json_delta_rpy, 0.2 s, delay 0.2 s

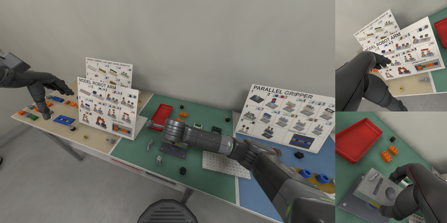R 415 -40 943, 0 -1 -100, 94 -33 0, 52, tips 15 11 125, 23 78 126, 7 78 126, -11 42 56, -22 41 51. L 371 361 1210, 0 0 -100, -100 0 0, 96, tips 15 12 123, 21 -106 124, 4 -106 125, -13 -107 122, -28 -104 102. Base. Head 0 45. Camera 73 3 1469, 71 0 -71, 0 -100 0

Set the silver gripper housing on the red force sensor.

{"right": {"position": {"x": -0.2, "y": -0.1, "z": -0.8}, "grip": 0.52, "thumb": {"thumb_x": -2.7, "thumb_y": -38.2, "thumb_z": 9.2}, "index": {"index_x": 1.8, "index_y": 19.6, "index_z": 3.4}, "middle": {"middle_x": 0.7, "middle_y": 20.5, "middle_z": 5.6}}}
